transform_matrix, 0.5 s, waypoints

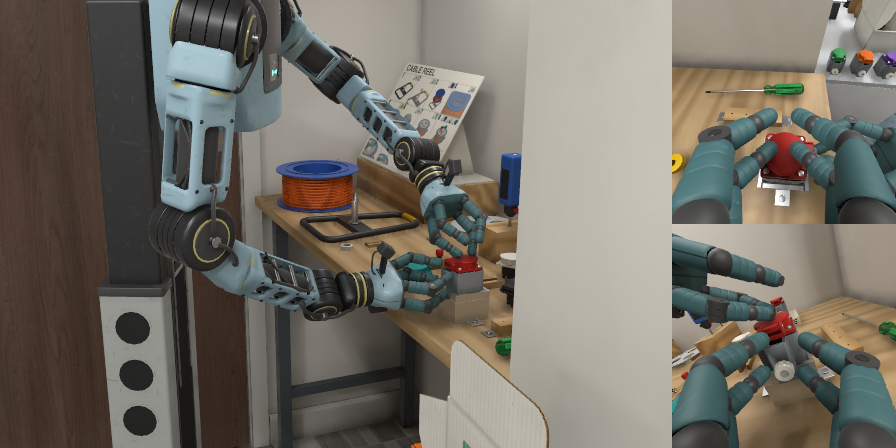R 390 38 78, 92 40 0, 38 -86 -34, 25, tips 19 -21 131, 19 20 131, -19 21 131, -19 -21 131. L 441 61 136, 39 -73 -57, -88 -47 0, 11, tips 19 14 131, 19 -14 131, -19 -14 131, -19 14 131. Base. Camera 293 -1351 575, -6 96 -28, 100 6 -1
right matrix: 0.135 0.375 0.917 0.390 -0.309 -0.863 0.399 0.038 0.941 -0.337 -0.001 0.078; gripper: 0.025; thumb: 0.019 -0.021 0.131; index: 0.019 0.020 0.131; middle: -0.019 0.021 0.131; ring: -0.019 -0.021 0.131
left matrix: 0.263 -0.885 0.385 0.441 -0.504 -0.466 -0.727 0.061 0.823 -0.003 -0.568 0.136; gripper: 0.011; thumb: 0.019 0.014 0.131; index: 0.019 -0.014 0.131; middle: -0.019 -0.014 0.131; ring: -0.019 0.014 0.131
base: 0.000 0.000 0.000

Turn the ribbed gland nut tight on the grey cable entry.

right matrix: -0.072 0.393 0.917 0.385 0.170 -0.901 0.399 0.046 0.983 0.185 -0.002 0.077; gripper: 0.026; index: 0.019 0.022 0.131; middle: -0.019 0.022 0.131; ring: -0.019 -0.022 0.131
left matrix: 0.265 -0.885 0.383 0.440 -0.508 -0.466 -0.724 0.061 0.819 -0.003 -0.573 0.130; gripper: 0.012; thumb: 0.018 0.014 0.131; middle: -0.019 -0.016 0.132; ring: -0.019 0.019 0.133
